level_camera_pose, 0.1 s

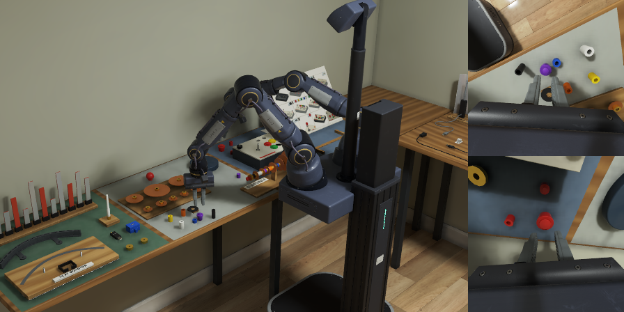R -52 1298 2882, -23 96 15, -54 0 -84, 29. L -128 1293 2254, 0 100 0, -98 0 -21, 18. Base. Camera 1372, 0 44 90, 100 0 0
R487824970477596515446500416029 L468823813500600500402500479018 B500500500

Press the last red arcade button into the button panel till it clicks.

L468824813500600499402500479018
